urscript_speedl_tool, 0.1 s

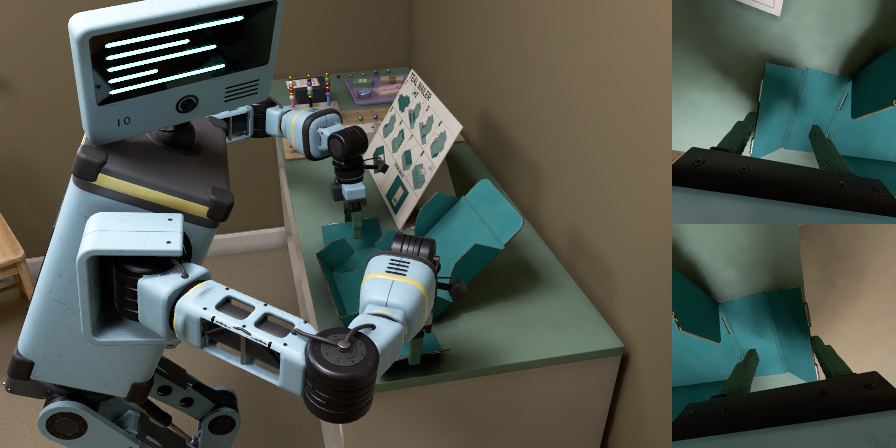R 95 860 958, -2 100 9, 20 9 -97, 73. L 2 860 1371, 2 100 -9, 22 -9 -97, 73. Base. Camera 918, -2 53 85, 100 5 0

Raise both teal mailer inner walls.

speedl(in_tool([-0.003, -0.006, -0.004, 0.39, -0.01, 0.02]), a=5) # right
rq_move(115) # right
speedl(in_tool([-0.002, 0.012, -0.003, -0.37, 0.03, 0.01]), a=5) # left
rq_move(117) # left
set_base([0.000, 0.000, 0.00])
